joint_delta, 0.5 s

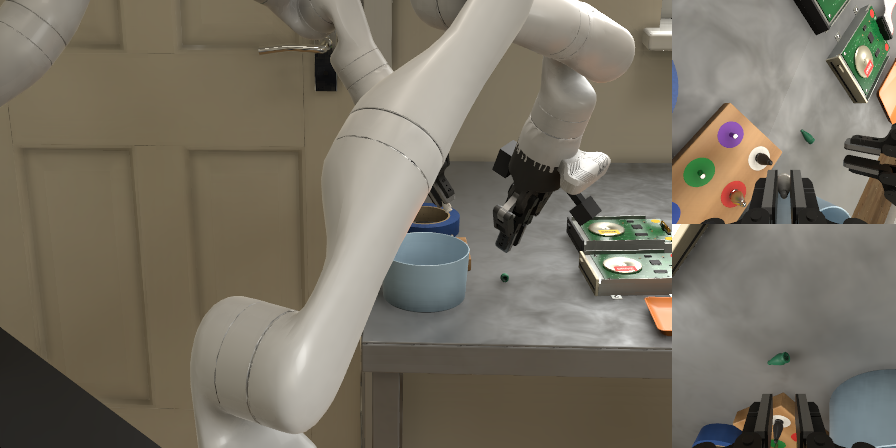R joints 16 54 3 56 -28 62 -83, 699 -48 83, 8 40 -91, -98 -14 -14, 16. L joints -3 48 -17 73 -28 46 6, 696 90 112, 20 -57 -80, 1 -81 58, 8. Camera -395 -948 633, 61 71 -36, 75 -66 -1

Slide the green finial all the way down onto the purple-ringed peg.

R611521586463619510449500 L665485666437665572337497
